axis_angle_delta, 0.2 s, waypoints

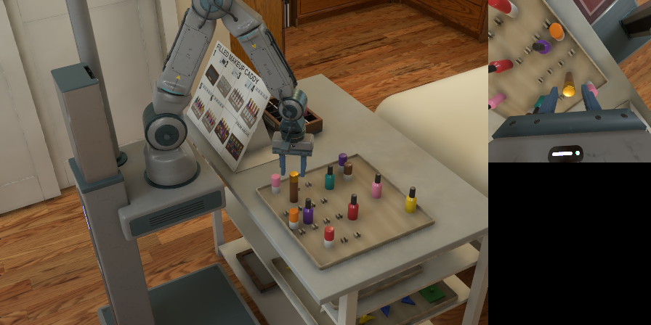R 371 -139 118, 0 0 -100, -79 61 0, 46. Camera -311 -1345 1161, 33 74 -59, 90 -44 -5

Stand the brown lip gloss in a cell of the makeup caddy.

position: 0.1 -0.1 -2.4; rotation: -0.43 -0.89 -0.18 0.1
